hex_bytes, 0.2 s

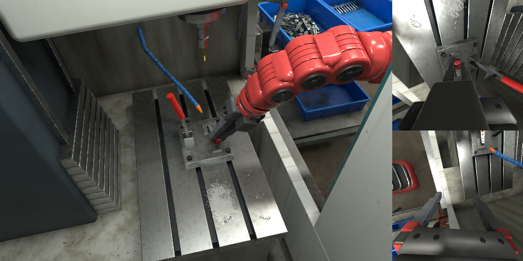R 121 447 716, -21 96 -19, -98 -20 9, 80. L 5 560 474, -49 86 17, -87 -46 -18, 17. Camera 619, -7 75 66, 100 9 0

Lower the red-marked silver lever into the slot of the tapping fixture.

8018008008008008000007FB7E5815806806810FFF
